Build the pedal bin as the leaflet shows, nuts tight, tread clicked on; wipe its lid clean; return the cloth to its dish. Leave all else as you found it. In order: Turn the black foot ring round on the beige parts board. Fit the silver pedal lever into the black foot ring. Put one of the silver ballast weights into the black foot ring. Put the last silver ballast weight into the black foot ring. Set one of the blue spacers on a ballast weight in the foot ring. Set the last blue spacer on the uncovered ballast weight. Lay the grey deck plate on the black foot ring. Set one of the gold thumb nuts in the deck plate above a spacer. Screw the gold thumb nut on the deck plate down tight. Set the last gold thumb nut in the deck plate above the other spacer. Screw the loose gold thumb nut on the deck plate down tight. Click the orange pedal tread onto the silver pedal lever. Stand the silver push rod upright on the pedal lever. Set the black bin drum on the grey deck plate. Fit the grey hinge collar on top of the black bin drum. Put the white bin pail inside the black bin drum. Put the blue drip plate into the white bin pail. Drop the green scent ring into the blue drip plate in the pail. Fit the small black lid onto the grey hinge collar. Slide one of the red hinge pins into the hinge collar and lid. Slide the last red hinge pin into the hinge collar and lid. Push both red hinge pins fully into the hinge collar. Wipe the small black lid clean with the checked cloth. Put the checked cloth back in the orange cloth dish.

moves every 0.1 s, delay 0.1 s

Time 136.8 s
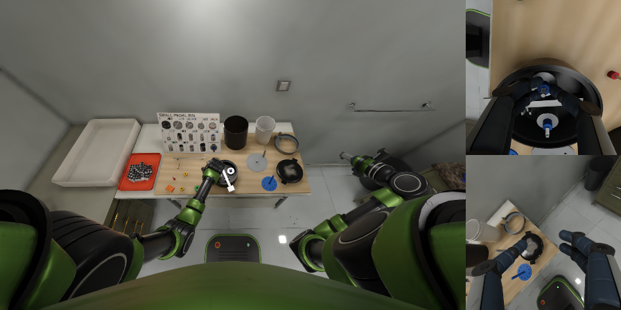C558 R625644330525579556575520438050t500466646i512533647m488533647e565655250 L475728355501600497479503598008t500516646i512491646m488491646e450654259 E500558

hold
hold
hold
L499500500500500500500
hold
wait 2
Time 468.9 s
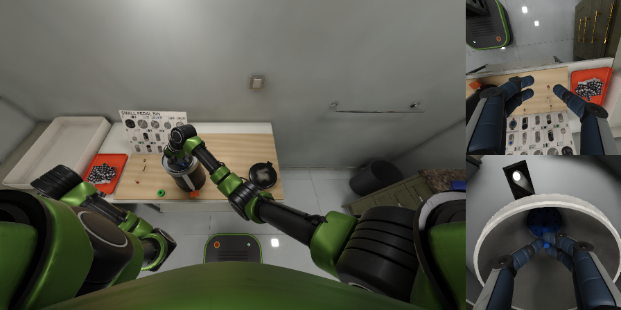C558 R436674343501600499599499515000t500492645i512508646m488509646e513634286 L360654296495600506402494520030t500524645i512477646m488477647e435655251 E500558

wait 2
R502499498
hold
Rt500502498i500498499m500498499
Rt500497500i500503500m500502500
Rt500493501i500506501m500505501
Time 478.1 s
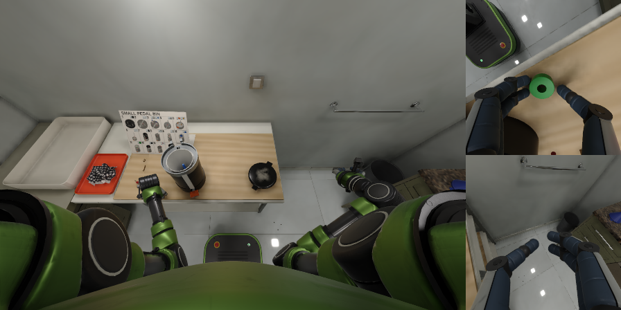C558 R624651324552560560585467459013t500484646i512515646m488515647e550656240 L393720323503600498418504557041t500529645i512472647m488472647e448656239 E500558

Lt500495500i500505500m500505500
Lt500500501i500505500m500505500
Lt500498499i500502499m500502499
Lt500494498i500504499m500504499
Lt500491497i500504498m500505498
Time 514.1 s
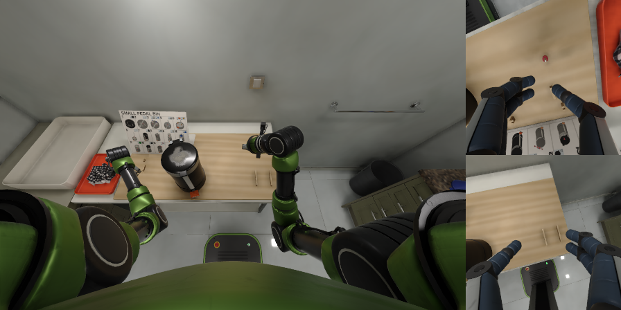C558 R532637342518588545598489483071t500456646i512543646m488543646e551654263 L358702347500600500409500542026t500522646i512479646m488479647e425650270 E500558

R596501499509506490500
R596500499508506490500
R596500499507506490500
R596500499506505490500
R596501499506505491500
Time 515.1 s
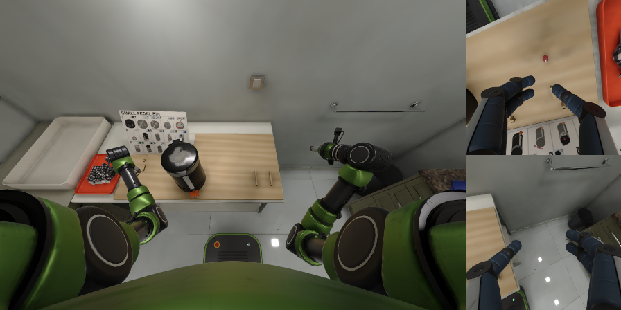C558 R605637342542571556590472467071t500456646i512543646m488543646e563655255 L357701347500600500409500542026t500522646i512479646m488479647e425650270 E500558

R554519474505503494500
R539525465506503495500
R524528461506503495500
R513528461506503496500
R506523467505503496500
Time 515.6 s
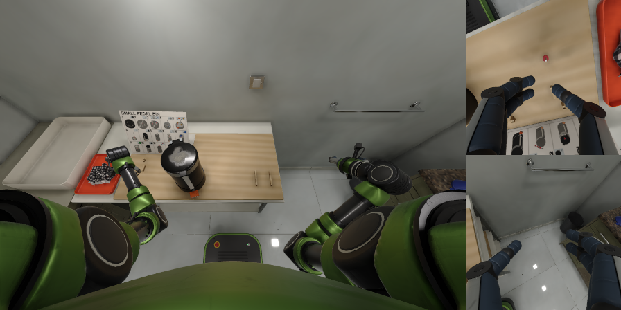C558 R623645332548564560587469463071t500456646i512543646m488543646e561656248 L357701347500600500409500542026t500522646i512479646m488479647e425650270 E500558

R503518475
R501511485
R501506492
hold
hold
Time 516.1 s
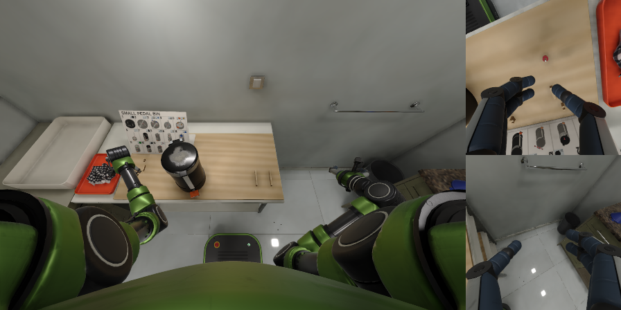C558 R625651324551561561586468460071t500456646i512543646m488543646e551656240 L358702347500600500409500542026t500522646i512479646m488479647e425650270 E500558

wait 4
R500500499
hold
hold
L498504495
L496509491
L493518485
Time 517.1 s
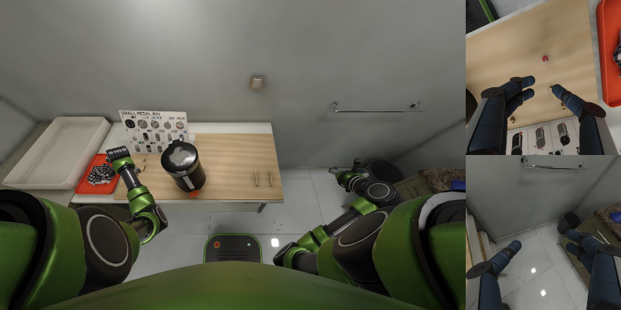C558 R624651324551561561586468459071t500456646i512543646m488543646e550656240 L357702346500600500409500542026t500522646i512479646m488479647e425650270 E500558

L491523483
L491527484
L494528489
L497525493
L499521496
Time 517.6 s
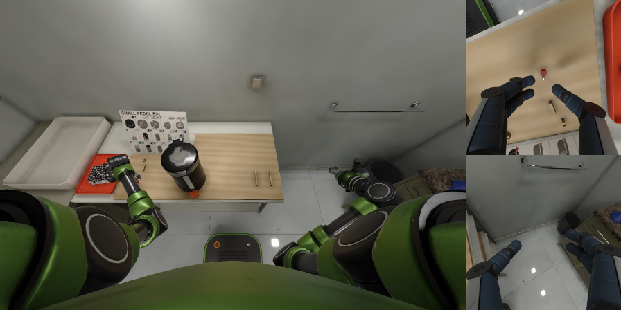C558 R624651324551561561586468459071t500456646i512543646m488543646e550656240 L354712341500600500409500542026t500522646i512479646m488479647e425650268 E500558

L500514498
hold
hold
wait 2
Lt500495500i500505500m500506500
hold
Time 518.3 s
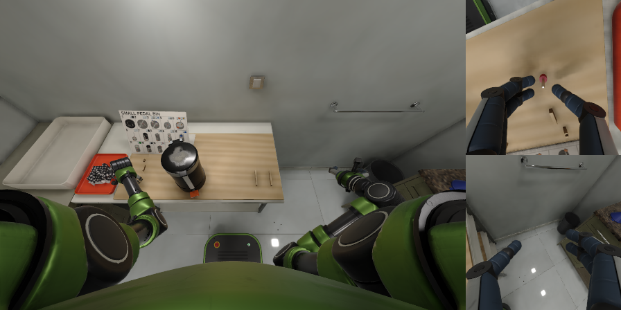C558 R624651324551561561586468459071t500456646i512543646m488543646e550656240 L354716341500600500409500542026t500522646i512479646m488479647e425650268 E500558

Lt500494500m500506500
Lt500494500i500505500m500506500
Lt500494500i500505500m500506500
Lt500494500m500506500
Lt500494500i500505500m500506500
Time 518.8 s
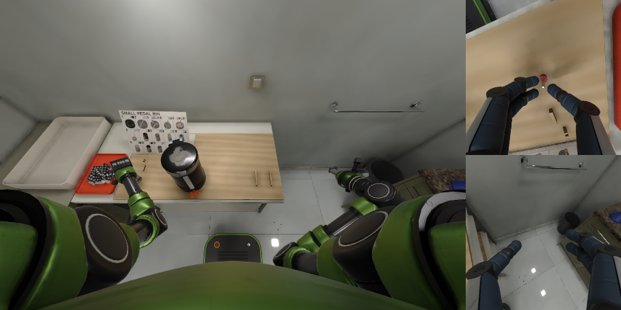C558 R624651324551561561586468459071t500456646i512543646m488543646e550656240 L354716341500600500409500542011t500514646i512485647m488487647e425650268 E500558

Lt500494500i500505500m500506500
Lt500495499i500505500m500506499
Lt500496500i500505500
Lt500499500i500501500m500501500
Lt500496499i500502499m500502499
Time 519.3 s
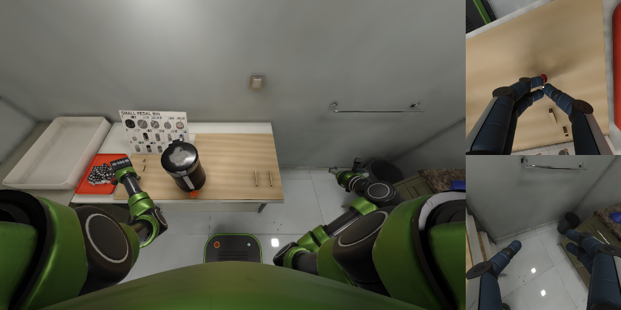C558 R624651324551561561586468459071t500456646i512543646m488543646e550656240 L354716341500600500409500542000t500507646i512491647m488495647e425650268 E500558

Lt500493496i500505497m500505498
Lt500491496i500507497m500506497
Lt500493496i500507497
Lt500493497i500507497m500506498
hold
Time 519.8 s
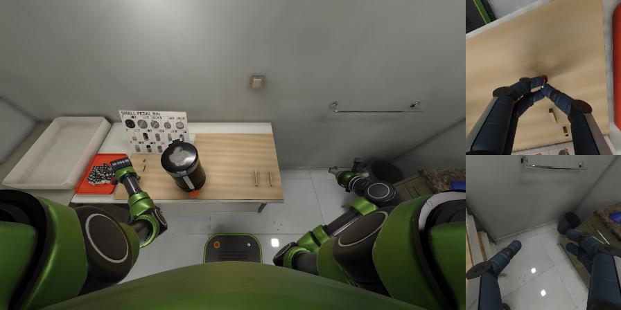C558 R624651324551561561586468459071t500456646i512543646m488543646e550656240 L354716341500600500409500542000t500505645i512491646m488497646e425650268 E500558

R497499499501499501500t500508499i500491500m500491500 L500496499t500494497i500508497
R491499501502498503500t500512499i500488500m500488500 L500489499
R482498503504496507500t500512500i500488500m500488500 L500480499501501500500
R472498506505493511500t500512500i500488500m500488500 L500470499
R461497508507490516500t500512500i500488500m500488500 L500462499502502499500
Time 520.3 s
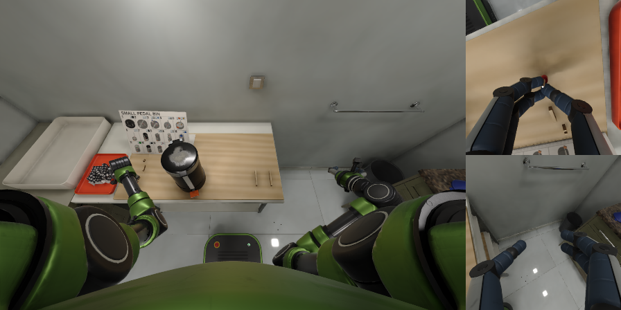C558 R622651325549561563587471460051t500466645i512534646m488534646e550655239 L354714341500600500409500542000t500505645i512492646m488497646e425650267 E500558

R450496511509487520500t500503500i500498500m500498500 L500454498504503497500
R439496514512484524500t500510497i500492498m500492498 L500444498506505495500
R429495517514482528500t500501500i500499500m500499500 L500434497508508494500
R423495518515480531500t500509498i500492499m500492499 L500424497510510492500
R420495519515480532500t500500502i500499501m500499501 L500417498512511492500
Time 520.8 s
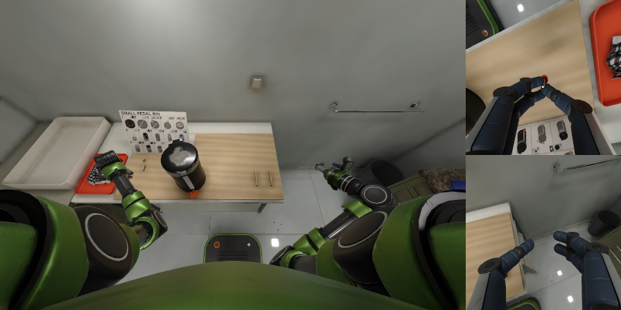C558 R602650330521562576597500474028t500478644i512523646m488523646e546655237 L354696341504600506411501546000t500505645i512492646m488497646e425651266 E500558

R419495520515479533500t500504499i500497499m500497499 L499412497513511491500
R418495520514479533500t500511496i500491497m500491497 L499410498513512491500
R418496521512480534500t500498501i500500501m500500501 L501412497513512491500
R418496521509480535500 L503417498512512491500
R418496521506480536500i500505502m500505502 L509426498512511491500
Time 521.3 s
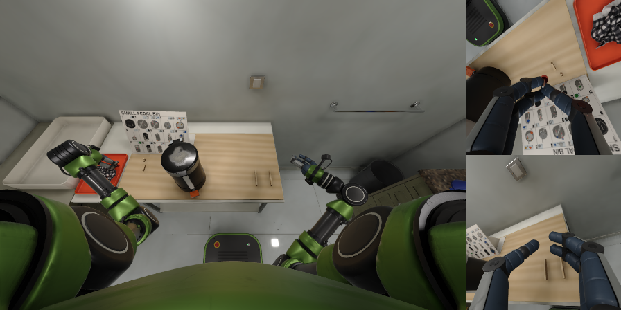C558 R569648339475545586590543504014t500486643i512516644m488516644e543654230 L354662341517596521419501559000t500505645i512492646m488497646e417648268 E500558

R417496522502480536500 L517437500511510490500
R417496522499480536500t500499500 L529450503510510490500
R417497523496480536500 L541464505509510489500
R417497523495479536500 L555476508509510488500
R417497523494479536500 L568487511508510487500
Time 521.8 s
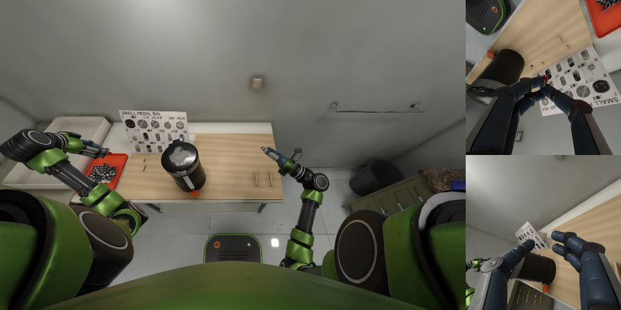C558 R535646347437520575556579526026t500478646i512521647m488521647e551654229 L362639342532589531429501570000t500505645i512492646m488497646e409644272 E500558

R420498522494480534500 L578494512508511487500
R425498520494482532500 L584498513508511486500
R434499518495484528500 L587499513508512486500
R443498515496487523500 L588500514509512485500
R455498511497490518500 L588500514509512485500
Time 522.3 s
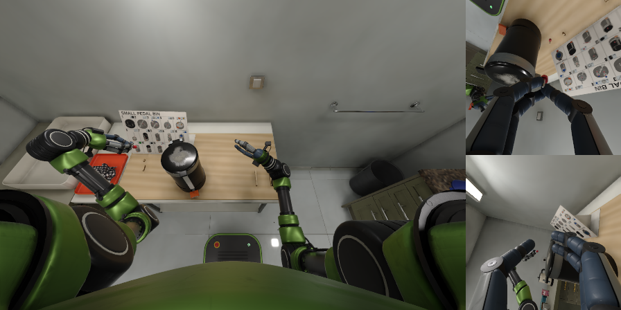C558 R504644355417492555509596528026t500478645i512521647m488521647e556656244 L391636347551579534440504580000t500505645i512492646m488497646e419648269 E500558

R467498508498492513500 L589500514509511485500
R479499505498495509500 L589500514508511485500
R489499502499497505500 L589500514508511485500
L589500514508511485500
L589500514509511485500
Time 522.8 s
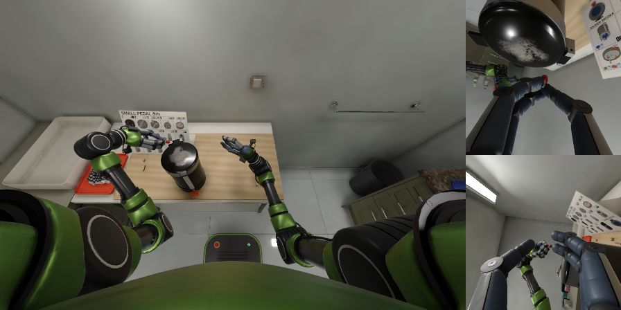C558 R491643359414478546488596524026t500478645i512521647m488521647e554655254 L425635353570563533454505589000t500505645i512492646m488497646e432653263 E500558

L585500513509511486500
L579501513508510487500
L570501511507509489500
L559501510506507490500
L547501507505506492500
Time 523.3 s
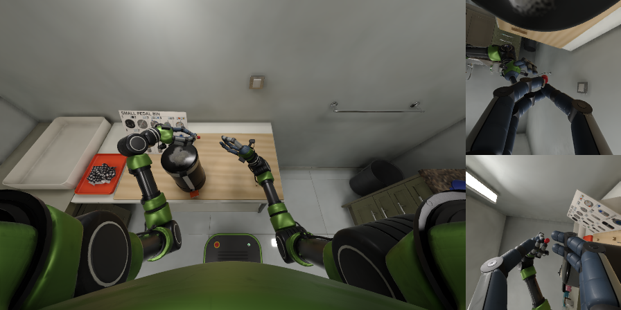C558 R490643359414477546487596524026t500478645i512521647m488521647e553655254 L458635359584546527468502595000t500505645i512492646m488497646e440655258 E500558

L535500505504504494500
L523500503
hold
hold
L502500499500500499500
